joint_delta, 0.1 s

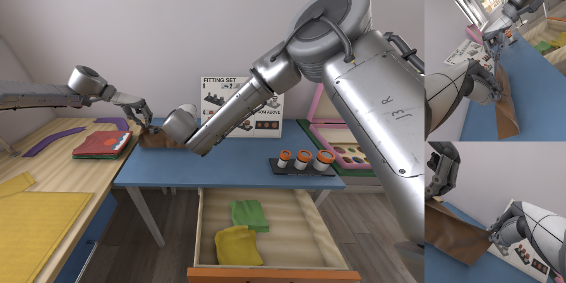R joints 119 22 -120 106 37 -71 136, 697 106 908, 51 0 -86, 86 0 51, 0, tips 17 42 135, 26 54 136, 7 54 136, -11 47 60. L joints 98 68 -118 70 -7 59 86, 700 288 907, 4 -17 -99, -20 96 -17, 0, tips 18 -45 134, 26 -61 136, 6 -59 135, -11 -47 60. Torso joints 545. Base. Head 0 38. Camera 143 2 1256, 78 0 -62, 0 -100 0

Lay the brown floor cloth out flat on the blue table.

R495489492528486469533501t502516494i498493498m500494497r500499500 L509514478543492482481500t501491497i499506498m500504498r500500500 T499 B500500500
